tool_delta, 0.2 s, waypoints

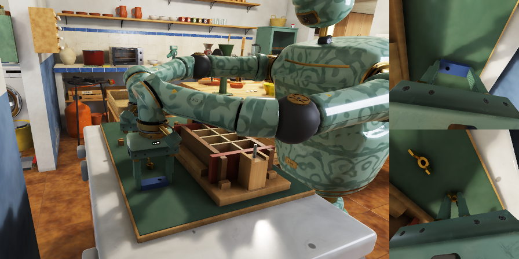R -148 318 716, 0 100 1, -100 0 -3, 16. L -87 318 546, 0 100 0, -91 0 -41, 64. Base. Camera 347, 1 32 95, 100 -4 0

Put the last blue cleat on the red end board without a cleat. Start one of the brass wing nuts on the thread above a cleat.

R499500499501501500484 L500500500501500500490 B500500500
